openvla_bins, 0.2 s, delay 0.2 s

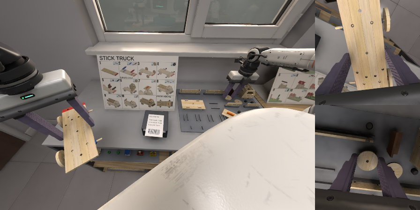R 451 -55 666, 0 66 75, 100 3 -3, 43. L -246 70 316, 1 66 75, -84 41 -35, 72. Base. Head -33 49. Camera 500, 0 -66 -75

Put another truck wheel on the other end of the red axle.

98 131 116 119 99 119 65 128 128 128 128 128 128 123 128 128 128 128 128
